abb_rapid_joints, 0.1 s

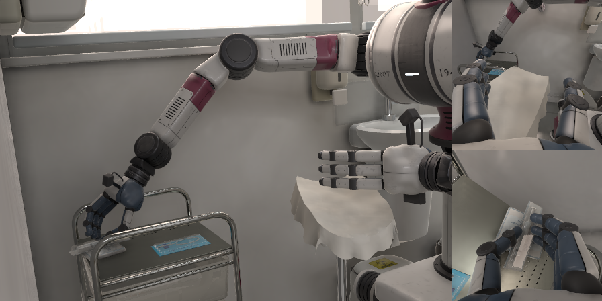R joints 118 23 15 58 30 -6 -6, 848 -358 725, 65 9 -75, 52 -78 36, 14, tips 0 -17 144, 23 15 145, 0 15 145, -23 18 147. L joints 120 63 42 128 39 -32 -69, 446 70 899, 9 -99 -7, -99 -8 -6, 126, tips 0 76 145, 23 -74 147, 0 -74 147, -23 -74 147. Torso joints 110. Camera 998 716 1092, -41 -90 -18, -90 42 -8
T_ROB_R: MoveAbsJ [118.5,22.6,15.4,58.1,30.5,-5.7,-6.4], vmax, fine, tool0;
T_ROB_R: g_MoveTo 13.7;
T_ROB_R: Set_thumb [0.0,-16.8,144.3];
T_ROB_R: Set_index [23.0,14.6,145.4];
T_ROB_R: Set_middle [0.0,14.6,145.4];
T_ROB_R: Set_ring [-23.0,17.9,146.9];
T_ROB_L: MoveAbsJ [120.2,62.7,41.6,128.4,38.7,-31.8,-69.3], vmax, fine, tool0;
T_ROB_L: g_MoveTo 126.1;
T_ROB_L: Set_thumb [0.0,75.7,144.9];
T_ROB_L: Set_index [23.0,-74.1,146.5];
T_ROB_L: Set_middle [0.0,-74.1,146.5];
T_ROB_L: Set_ring [-23.0,-74.1,146.5];
Set_torso [110.1];

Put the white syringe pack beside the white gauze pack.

T_ROB_R: MoveAbsJ [118.7,22.6,15.3,58.4,30.5,-5.6,-6.3], vmax, fine, tool0;
T_ROB_R: g_MoveTo 12.7;
T_ROB_R: Set_index [23.0,14.4,145.4];
T_ROB_R: Set_middle [0.0,14.4,145.4];
T_ROB_R: Set_ring [-23.0,17.4,146.9];
